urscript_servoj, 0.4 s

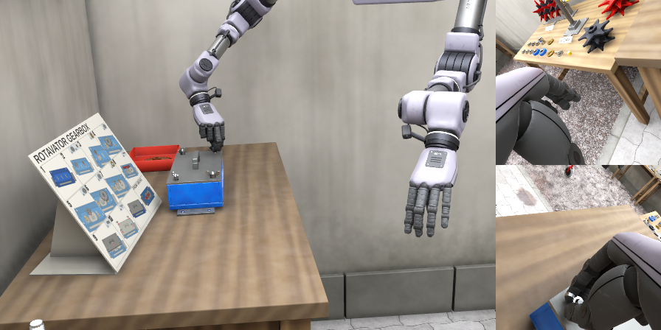R joints -30 61 94 100 -49 -81, 273 -482 922, 0 -1 -100, 48 88 -1, 5, tips 15 36 124, 21 53 125, 5 58 125, -12 43 56, -28 40 51. L joints 19 -3 70 -4 -53 1, 596 243 929, 0 0 -100, -100 0 0, 96, tips 15 12 123, 26 -105 124, 5 -106 125, -16 -106 122, -40 -102 103. Torso joints 648. Base. Camera 1641 519 1369, -80 -52 -29, -53 85 -5
servoj([-0.5151, 1.0657, 1.6452, 1.7515, -0.8539, -1.4175]) # right
rq_move(242) # right
set_thumb([0.015, 0.036, 0.124]) # right
set_index([0.021, 0.053, 0.125]) # right
set_middle([0.005, 0.058, 0.125]) # right
set_ring([-0.012, 0.043, 0.056]) # right
set_little([-0.028, 0.040, 0.051]) # right
servoj([0.3346, -0.0579, 1.2290, -0.0688, -0.9174, 0.0234]) # left
rq_move(0) # left
set_thumb([0.015, 0.012, 0.123]) # left
set_index([0.026, -0.105, 0.124]) # left
set_middle([0.005, -0.106, 0.125]) # left
set_ring([-0.016, -0.106, 0.122]) # left
set_little([-0.040, -0.102, 0.103]) # left
set_torso([0.648])
set_base([0.000, 0.000, 0.0000])

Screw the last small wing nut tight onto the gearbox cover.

servoj([-0.7447, 1.0763, 1.8183, 1.3310, -0.3668, -0.6062]) # right
rq_move(255) # right
set_thumb([0.018, 0.065, 0.110]) # right
set_index([0.020, 0.041, 0.119]) # right
set_middle([0.005, 0.041, 0.117]) # right
servoj([0.3348, -0.0585, 1.2292, -0.0698, -0.9178, 0.0237]) # left
set_base([0.000, 0.000, 0.0003])
